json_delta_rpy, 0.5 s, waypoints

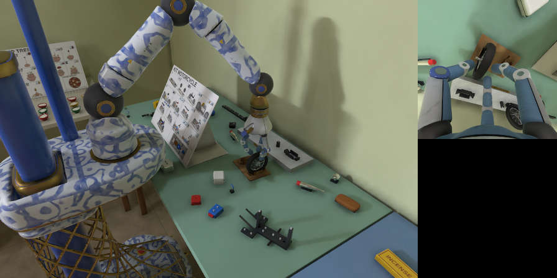R 500 -174 94, 0 0 -100, 10 100 0, 30, tips 0 -34 147, 15 8 146, -15 9 146. Base. Camera -29 -804 674, 40 74 -54, 87 -49 -3

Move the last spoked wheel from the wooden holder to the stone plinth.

{"arm": {"position": {"x": 0.0, "y": 0.3, "z": -2.1}, "rotation": {"roll": 0.1, "pitch": -0.1, "yaw": 0.1}, "grip": 0.15, "thumb": {"thumb_x": 0.0, "thumb_y": 5.2, "thumb_z": 0.0}, "index": {"index_x": -4.0, "index_y": -2.0, "index_z": 0.0}, "middle": {"middle_x": 4.0, "middle_y": -2.0, "middle_z": 0.0}}}
